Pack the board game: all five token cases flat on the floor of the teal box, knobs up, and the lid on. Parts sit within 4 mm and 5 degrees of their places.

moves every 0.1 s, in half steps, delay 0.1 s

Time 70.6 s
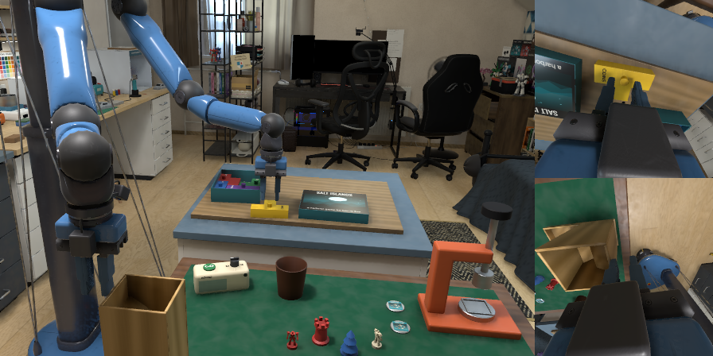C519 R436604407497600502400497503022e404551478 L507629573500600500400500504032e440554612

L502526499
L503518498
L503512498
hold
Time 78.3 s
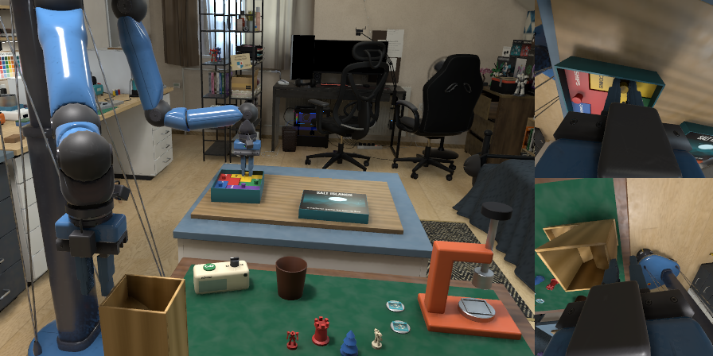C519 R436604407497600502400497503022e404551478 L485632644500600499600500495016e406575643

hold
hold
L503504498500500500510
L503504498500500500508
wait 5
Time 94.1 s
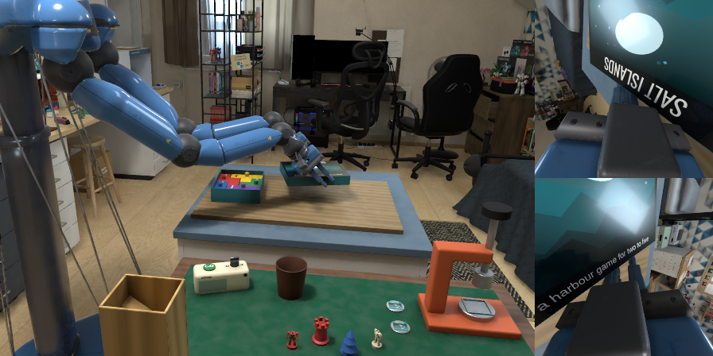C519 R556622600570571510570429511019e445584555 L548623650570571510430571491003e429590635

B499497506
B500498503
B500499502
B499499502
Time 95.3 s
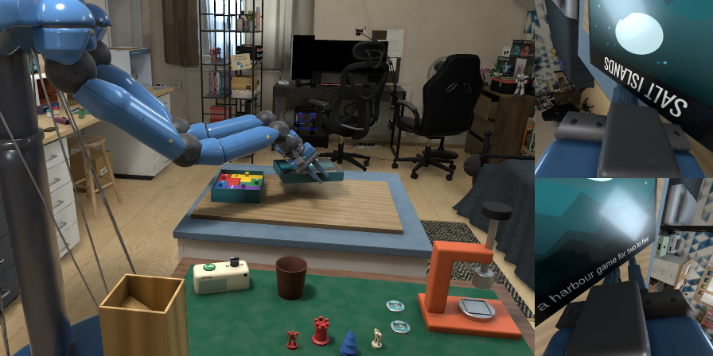C519 R552622610569571515569429516019e445584557 L540623659569571516431570485003e422590635

B497492517
B497493516
B497493515
B497493514
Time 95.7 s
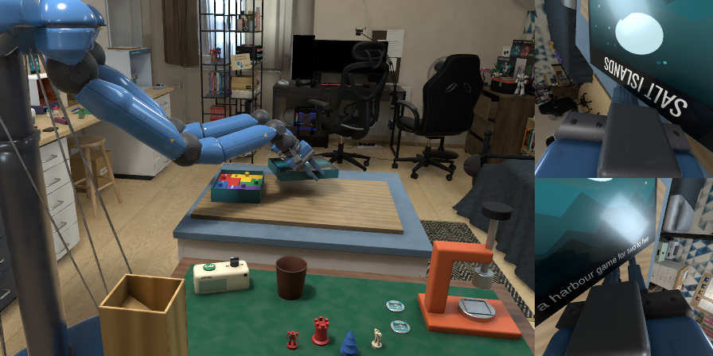C519 R549622616568571518568429520019e445584558 L535623665568571519432570482003e418590634

B497494513
B498495510
B499496508
B499498506
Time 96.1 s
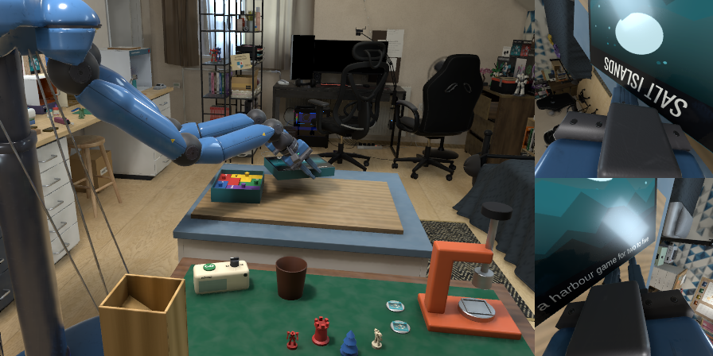C519 R547622619568571521567429522019e444584558 L532623668567571521432571479003e416590634

hold
B500499501
B499498503
B499497506
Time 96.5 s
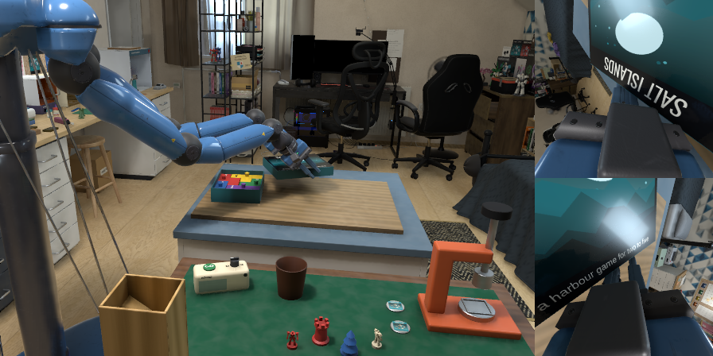C519 R546622621567571521567429523019e444584558 L531623669567571522432570479003e415590634

B498497508
B498496509
B498494512
B498493514
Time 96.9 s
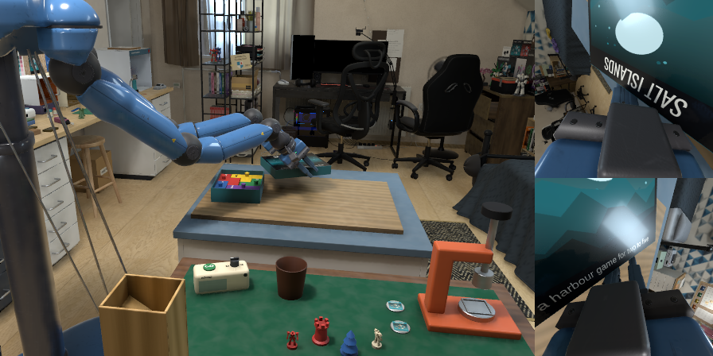C519 R544622625567571523566429525019e444584559 L527623672566571524433571477003e412590634

B497493515
B497493516
B497492517
B496492516
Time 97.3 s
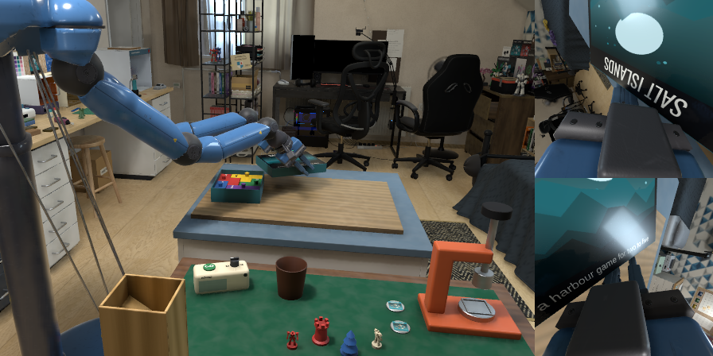C519 R541622630565571527565429528019e444584560 L521623677565571527434570473003e409590633

B496492516
B497493515
B498494514
B498495512
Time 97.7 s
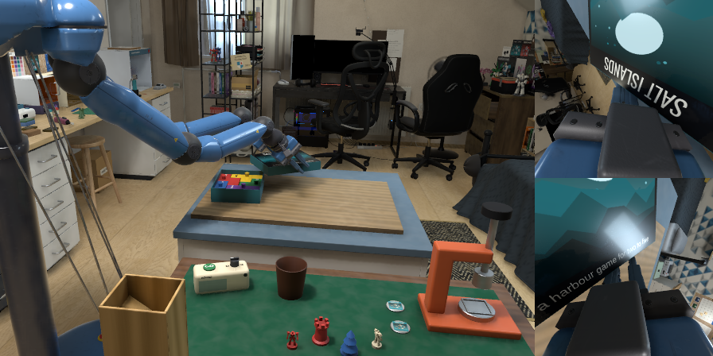C519 R537622635564571530564429531019e444584561 L515623681564571530436571471003e405590632

B498495510
B499496507
B499498504
hold
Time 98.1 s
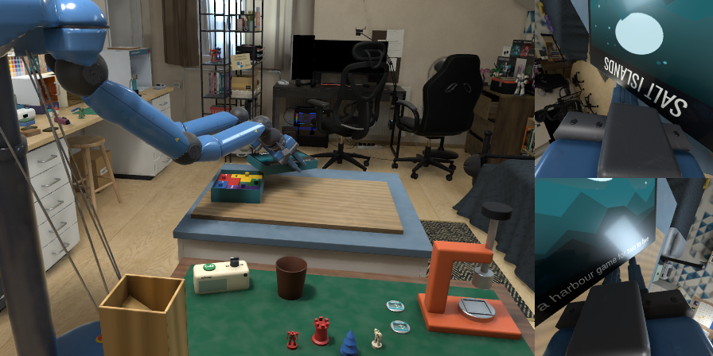C519 R535622638563571531563429532019e444584561 L513623683563571531436571469003e403590631

B499499502
B499497506
B498495510
B498494513
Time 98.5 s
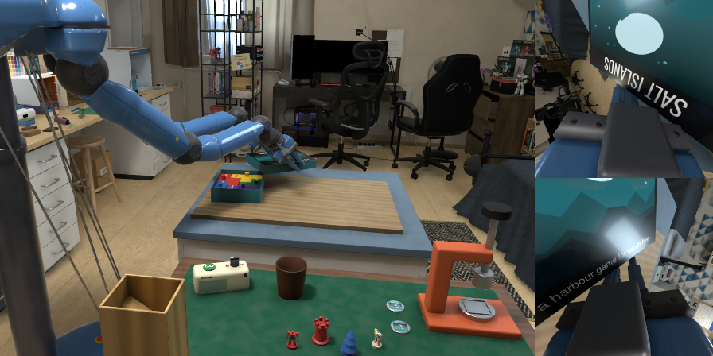C519 R534622640563571532563430533019e443584561 L510623685563571532437570468003e402590631

B497493514
B497493514
B498494513
B498495511
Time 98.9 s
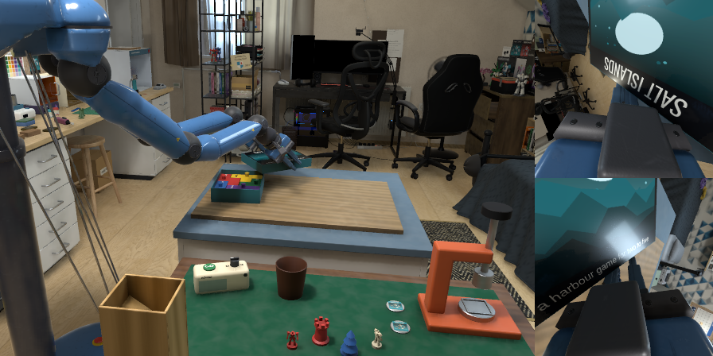C519 R530622644561571535561429536019e443584562 L505622688561571535438571465003e399590630

B499497507
hold
hold
hold
